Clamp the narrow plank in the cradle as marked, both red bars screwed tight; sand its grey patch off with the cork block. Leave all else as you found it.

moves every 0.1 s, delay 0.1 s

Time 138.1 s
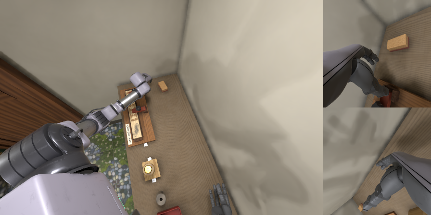C563 R568661233493508599547588496096t515488623i526605624m505606625r484606622l460602603e489643143 L473689393478597511452500412077t515499625i525407625m505407625r489460565l473462559e424638299 E550563

L531502508505517506500
L531502508505517506500
L532502507506517506500
L531502507506518506500
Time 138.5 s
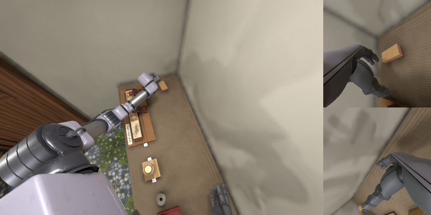C563 R568661233493508599547588496096t515488623i526605624m505606625r484606622l460602603e489643143 L484689397474594522434500425077t515499625i525407625m505407625r489460565l473462559e438640300 E550563

L531502508507518506500
L530502508507517505500
L529504507507516504500
L525507506506514503500
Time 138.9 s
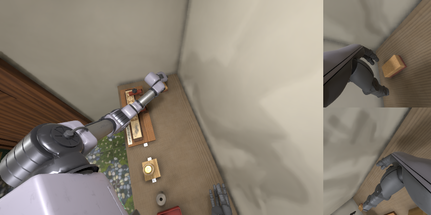C563 R568661233493508599547588496096t515488623i526605624m505606625r484606622l460602603e489643143 L499690401474588539416499446077t515499625i525407625m505407625r489460565l473462559e449640301 E550563

L518509504504510502500
L511510503503507501500
L505509501
L501507500
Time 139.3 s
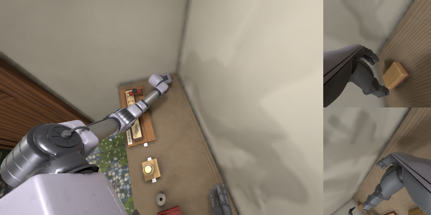C563 R568661233493508599547588496096t515488623i526605624m505606625r484606622l460602603e489643143 L506694404478585548409499459077t515499625i525407625m505407625r489460565l473462559e456638302 E550563

L500503500500500500500
hold
hold
hold
L500503500
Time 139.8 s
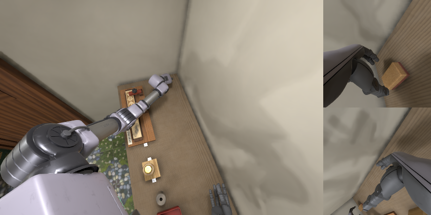C563 R568661233493508599547588496096t515488623i526605624m505606625r484606622l460602603e489643143 L506695404478585548409499459077t515499625i525407625m505407625r489460565l473462559e457638303 E550563

L500506501
L499511502
L498515504500499500500
L498520505
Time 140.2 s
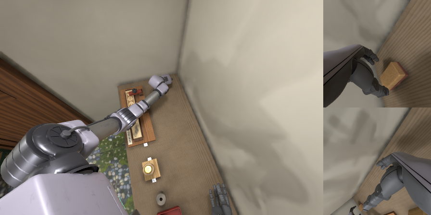C563 R568661233493509599547588496096t515488623i526605624m505606625r484606622l460602603e489643143 L506698404478585548409499459077t515499625i525407625m505407625r489460565l473462559e458637303 E550563

L498521505
L498521505
L497519505500499499500t500499500i500501500m500502500
L498513503t500496500i500505500m500505500
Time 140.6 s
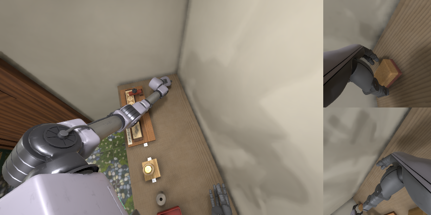C563 R568661233493508599547588496096t515488623i526605624m505606625r484606622l460602603e489643143 L505706406477585548409499458077t515499625i525407625m505407625r489460565l473462559e464634306 E550563

L499507501t500492500i499508500m500509500
L500503500t500490500i499510500m500510500
Lt500489500i499511500m500511500
L500500501t500490500i499511500m500511500
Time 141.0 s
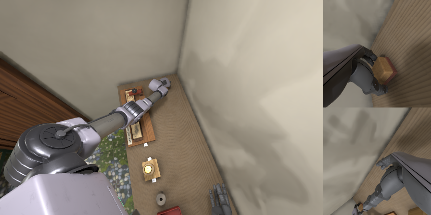C563 R568661233493508599547588496096t515488623i526605624m505606625r484606622l460602603e489643143 L504710407477585547410500457061t515492625i524415625m505416625r489460565l473462559e467631309 E550563

Lt500490500i499511500m500511500
Lt500499500i500505500m500501500
Lt501489498i500505499m500504498r500500499l500500499
Lt502474494i499510497m500510496r500500497l500500498
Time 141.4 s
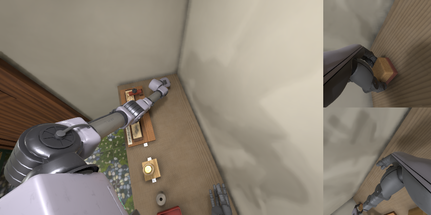C563 R568661233493508599547588496096t515488623i526605624m505606625r484606622l460602603e489643143 L504710407477585547410500457047t515486625i523425626m505425626r489460565l473462559e468630309 E550563

Lt503463490i499516496m500516495l500500497
Lt503466490m500516495r500500497
Lt503464490i498520496m500519495r500500497l500500498
Ll500500498
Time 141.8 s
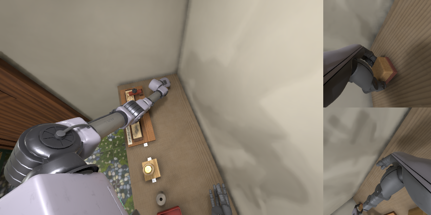C563 R568661233493508599547588496096t515488623i526605624m505606625r484606622l460602603e489643143 L504710407477585547410500457044t515483624i523424625m505424625r489460562l473462556e468630309 E550563

Lm500519494r500500497l500500498
hold
L500496500t504464489r500499497l500499498
L500490500
L499481498
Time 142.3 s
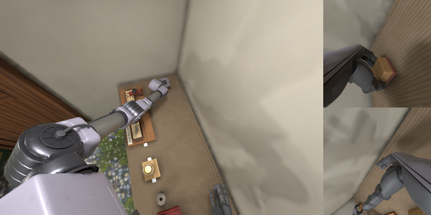C563 R568661233493508599547588496096t515488623i526605624m505606625r484606622l460602603e489643143 L504710407477585547410500457044t515484624i523425625m505425625r489460558l473462554e467631309 E550563

L498473496r500499499l500499498
L495472490
L493474484500501500500
L489480475r500499499l500499499
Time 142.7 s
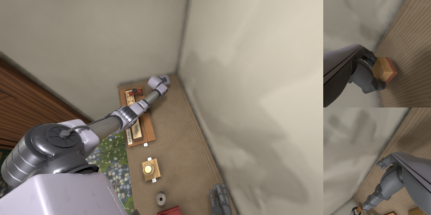C563 R568661233493508599547588496096t515488623i526605624m505606625r484606622l460602603e489643143 L503700405477585547410500457044t515484624i523425626m505425625r488458556l472461551e458637304 E550563

L486484469500502500500
L483487463500502500500
L483488461500502500500
L481488457500502500500
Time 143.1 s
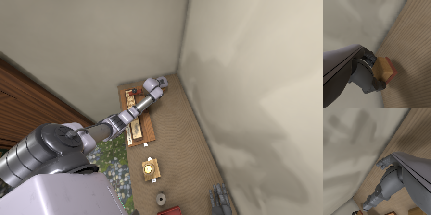C563 R568661233493509599547588496096t515488623i526605624m505606625r484606622l460602603e489643143 L498692393478585548409500459044t515484624i523425626m505425625r488457556l472460550e442644294 E550563

L480488454500502500500
L478489452500503500500
L478491452499503500500
L479493453499502500500
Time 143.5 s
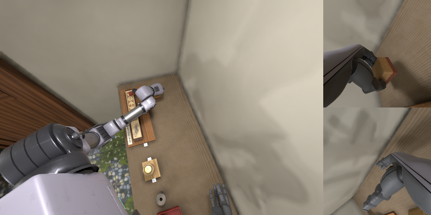C563 R568661233493508599547588496096t515488623i526605624m505606625r484606622l460602603e489643143 L490687374480585549407500462044t515484624i523425626m505425625r488457556l472460550e424647281 E550563

L479494452500502500500
L479496451500503500500
L478498451
L478499451499502500500
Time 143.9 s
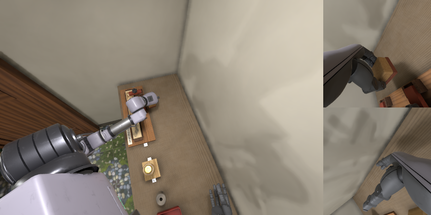C563 R568661233493508599547588496096t515488623i526605624m505606625r484606622l460602603e489643143 L483685356481585550406500465044t515484624i523425626m505425625r488457556l472460550e409644268 E550563

L478501452499503500500
L478502451
L478504452500502501500
L479506452500503501500
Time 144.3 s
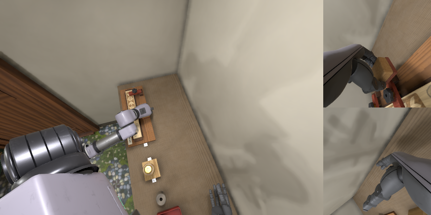C563 R568661233493508599547588496096t515488623i526605624m505606625r484606622l460602603e489643143 L473684333483585550405500469044t515484624i523425626m505425625r488457556l472460550e398639249 E550563

L479507453500503500500
L479510454499502500500
L482513459499502500500
L487517469500502500500
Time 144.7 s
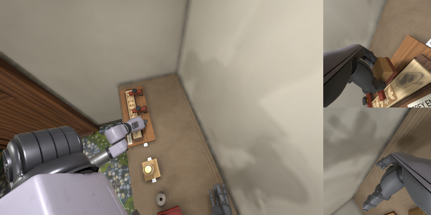C563 R568661233493508599547588496096t515488623i526605624m505606625r484606622l460602603e489643143 L464687313484585550404499472044t515484624i523425626m505425625r488457556l472460550e394630226 E550563

L491521479
L495521490
L498518497
L500512501
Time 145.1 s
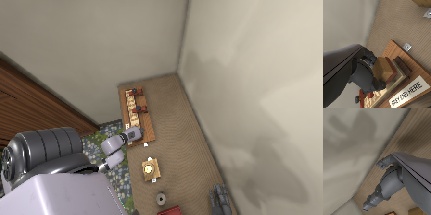C563 R568661233493509599547588496096t515488623i526605624m505606625r484606622l460602603e489643143 L460695303485585551404499474044t515484624i523425626m505425625r488457556l472460550e396626216 E550563

L500508500499500500500
hold
hold
hold
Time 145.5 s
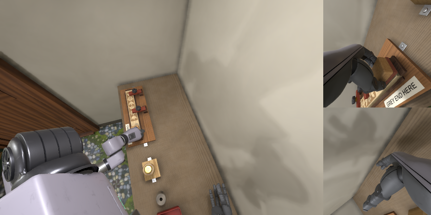C563 R568661233493509599547588496096t515488623i526605624m505606625r484606622l460602603e489643143 L460699303485585550403499474044t515484624i523425626m505425625r488457556l472460550e396627217 E550563

L501501500
L501504498501499499500
L500506498
L500506498
L499506503
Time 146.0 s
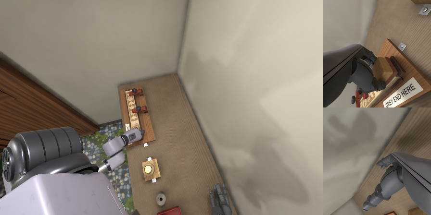C563 R568661233493509599547588496096t515488623i526605624m505606625r484606622l460602603e489643143 L460700302486585551404500473044t515484624i523425625m505425625r488457556l472460550e397627216 E550563

L499507509
L497507517t505463490i499518496
L494506526t504463490
L492505528
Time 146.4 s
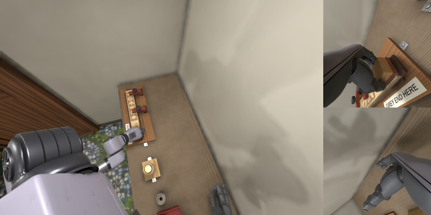C563 R568661233493509599547588496096t515488623i526605624m505606625r484606622l460602603e489643143 L461701304486585551404501473044t514485624i523426625m505426625r488457556l472460550e395628220 E550563

L492505523
hold
L498506498
L501506485
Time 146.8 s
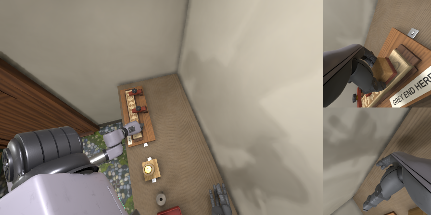C563 R568661233493508599547588496096t515488623i526605624m505606625r484606622l460602603e489643143 L458700313486585551404501473044t514485624i523426625m505426625r488457556l472460550e389628231 E550563

L502506474
L502506470
L501507474
L498507486
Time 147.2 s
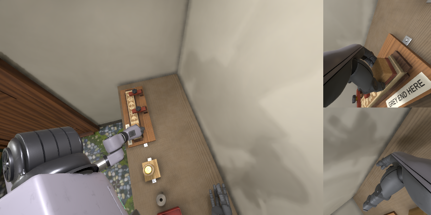C563 R568661233493508599547588496096t515488623i526605624m505606625r484606622l460602603e489643143 L460701306487585552404501473044t512485624i523426625m505426625r488457556l472460550e394628221 E550563

L495507498
L492507510t507463489
L489507521t505463490
L488506527
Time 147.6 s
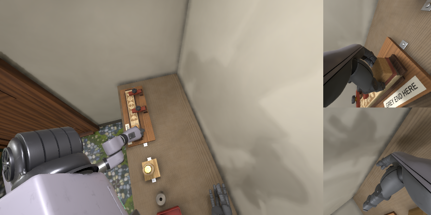C563 R568661233493508599547588496096t515488623i526605624m505606625r484606622l460602603e489643143 L460701304487585552404502473044t513484624i523426625m505425625r488457556l472460550e394627220 E550563

L491506525499499501500
L496506513
L501506499
L505506486
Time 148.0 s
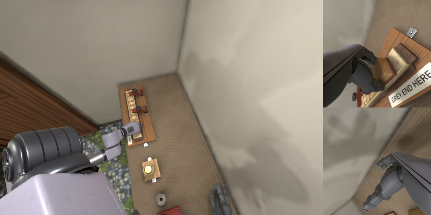C563 R568661233493508599547588496096t515488623i526605624m505606625r484606622l460602603e489643143 L457701313487585551404501473044t512485624i523426625m505426625r488457556l472460550e388627232 E550563

L509506476
L509506472
L506506476
Lt507463490
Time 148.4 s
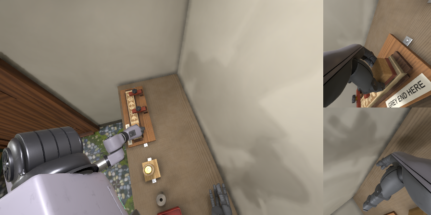C563 R568661233493508599547588496096t515488623i526605624m505606625r484606622l460602603e489643143 L460701307487585551404502472044t511485624i523427625m505426625r488457556l472460550e395628221 E550563

L497507500
L494507512
L491507522
L489506527
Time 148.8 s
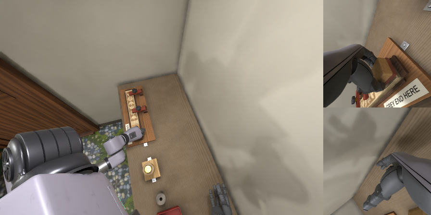C563 R568661233493509599547588496096t515488623i526605624m505606625r484606622l460602603e489643143 L461701305487585551404502473044t512485624i523427625m505426625r488457556l472460550e395628220 E550563

L488506524
L491506512
L494506497
L498506484
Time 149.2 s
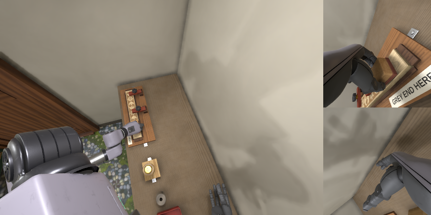C563 R568661233493508599547588496096t515488623i526605624m505606625r484606622l460602603e489643143 L458701313487585551404501473044t513485624i523427625m505426625r488457556l472460550e388628231 E550563

L501507474
L504507470
L504507475
hold
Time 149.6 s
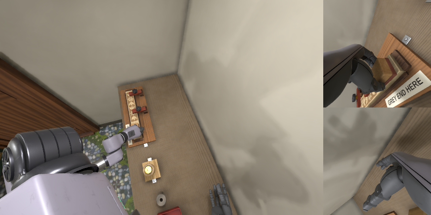C563 R568661233493508599547588496096t515488623i526605624m505606625r484606622l460602603e489643143 L459701307487585552404501473044t512485624i523427625m505426625r488457556l472460550e393627221 E550563

L497507499
L495507511
L493507522
L493506527
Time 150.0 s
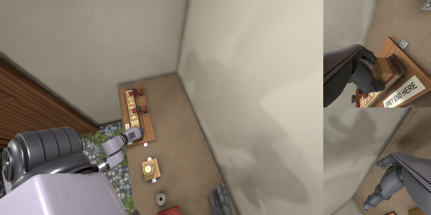C563 R568661233493509599547588496096t515488623i526605624m505606625r484606622l460602603e489643143 L459701305487585551404502473044t512485624i523427625m505426625r488457556l472460550e394627221 E550563

L494506525
L498506514
L501506500
L503506486
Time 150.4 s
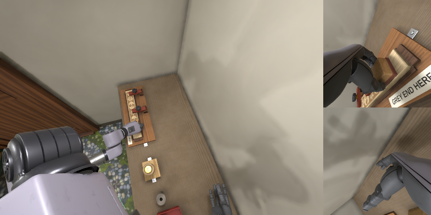C563 R568661233493508599547588496096t515488623i526605624m505606625r484606622l460602603e489643143 L458701314487585551404501473044t513485624i523427625m505426624r488457556l472460550e389628231 E550563

L506506476
L506506471
L504506474
L500507486
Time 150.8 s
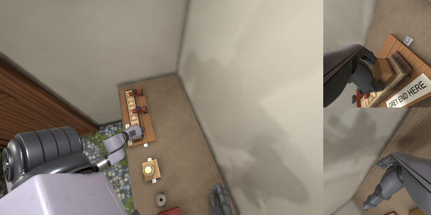C563 R568661233493508599547588496096t515488623i526605624m505606625r484606622l460602603e489643143 L461701307486585551404501473044t512485624i523427625m505426625r488457556l472460550e395628221 E550563

L495507499
L490507511
L487507521
L485507526
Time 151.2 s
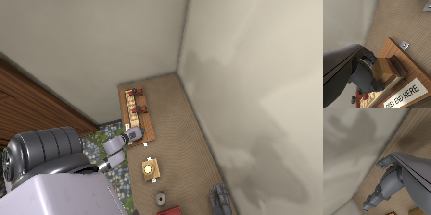C563 R568661233493509599547588496096t515488623i526605624m505606625r484606622l460602603e489643143 L461701305487585551404502473044t512485624i523427625m505426625r488457556l472460550e395628220 E550563

L488506523
hold
L498506498
L502507485
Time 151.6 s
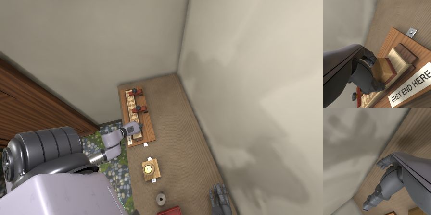C563 R568661233493508599547588496096t515488623i526605624m505606625r484606622l460602603e489643143 L457701313487585551404501473044t512485624i523427625m505426624r488457556l472460550e387627232 E550563

L505506476
L506506472
L506507475
L504507486
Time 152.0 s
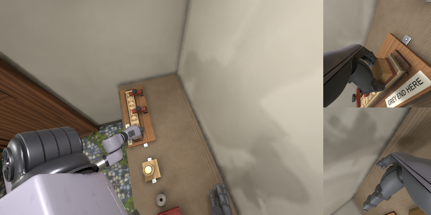C563 R568661233493508599547588496096t515488623i526605624m505606625r484606622l460602603e489643143 L459701306486585551404501473044t512485624i523427625m505426625r488457556l472460550e393627221 E550563

L501507500
L497506513
L494506523
L492506527
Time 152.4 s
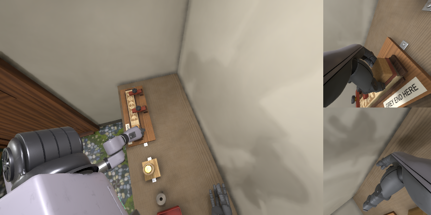C563 R568661233493509599547588496096t515488623i526605624m505606625r484606622l460602603e489643143 L460701305487585551404501473044t512485624i523427625m505426624r488457556l472460550e395628220 E550563

L492506523
L494506515
L496506508
hold
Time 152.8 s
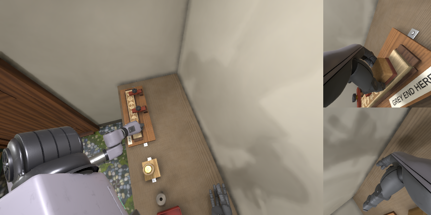C563 R568661233493508599547588496096t515488623i526605624m505606625r484606622l460602603e489643143 L458701314487585551404501473044t512485624i523427625m505426624r488457556l472460550e389628232 E550563

hold
hold
L498501500
L498495500
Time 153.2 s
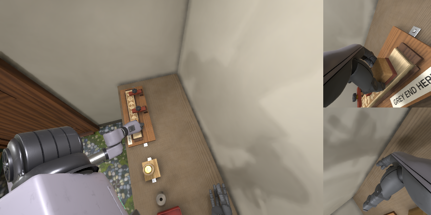C563 R568661233493508599547588496096t515488623i526605624m505606625r484606622l460602603e489643143 L458701315486585551404501473044t512485624i523427625m505426624r488457556l472460550e389628232 E550563

L500485504
L504475510
L511473521500499500500t504463489
L517476532500498500500
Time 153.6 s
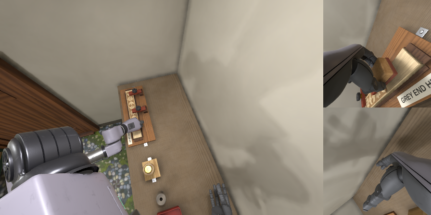C563 R568661233493508599547588496096t515488623i526605624m505606625r484606622l460602603e489643143 L459693317486585550404500472044t514485624i523426625m505426625r488457556l472460550e386627235 E550563

L523483541500498500500
L526488547501498501500
L526493549501497501500
L527495550500497500500
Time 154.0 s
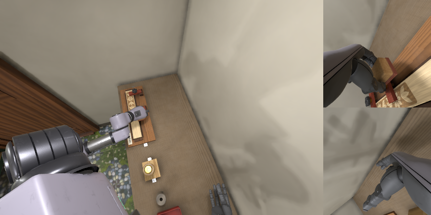C563 R568661233493508599547588496096t515488623i526605624m505606625r484606622l460602603e489643143 L467687332484585550405500470044t513485624i523426625m505426625r488457556l472460550e389633252 E550563

L526498549500497500500
L526500550
L527503549500498500500t503464489i499518495
L527504551500497500500
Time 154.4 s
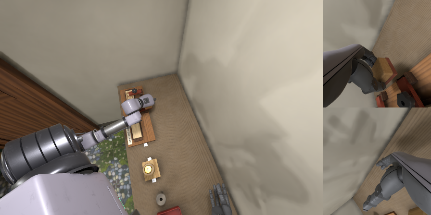C563 R568661233493509599547588496096t515488623i526605624m505606625r484606622l460602603e489643143 L477686353482585549406500466044t513485624i523426625m505426625r488457556l472460550e403641269 E550563

L527506549500497500500
L526509549501497500500
L526512549
L526513547500498500500
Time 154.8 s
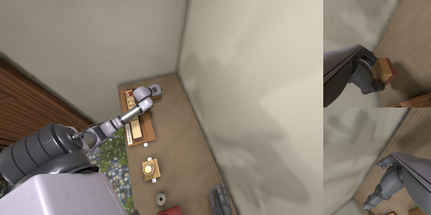C563 R568661233493509599547588496096t515488623i526605624m505606625r484606622l460602603e489643143 L489690378480585548408500462044t512485624i523427625m505426625r488457556l472460550e423646283 E550563

L525514544500498500500
L523514541501498500500
L520516537501498500500
L517517532501498500500
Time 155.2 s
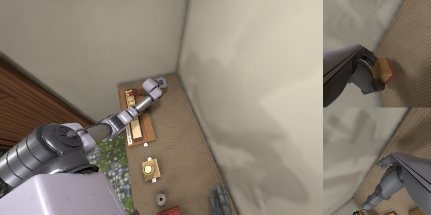C563 R568661233493509599547588496096t515488623i526605624m505606625r484606622l460602603e489643143 L498695394479585547409499460044t512485624i523427625m505426625r488457556l472460550e443643295 E550563

L513520525
L509523517500499500500
L505524508
L503524502
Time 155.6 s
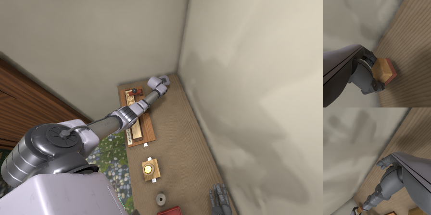C563 R568661233493508599547588496096t515488623i526605624m505606625r484606622l460602603e489643143 L503703406477585547410500457044t512485624i523427625m505426625r488457556l472460550e459636304 E550563

L501519500t506463490
L500513500
L499507500
hold
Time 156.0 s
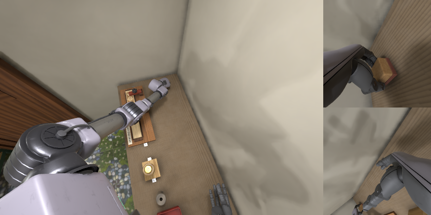C563 R568661233493508599547588496096t515488623i526605624m505606625r484606622l460602603e489643143 L504710406478585547410500457044t512485624i523427625m505426625r488457556l472460550e466632308 E550563

L499502499
L500503499500500501500
hold
hold
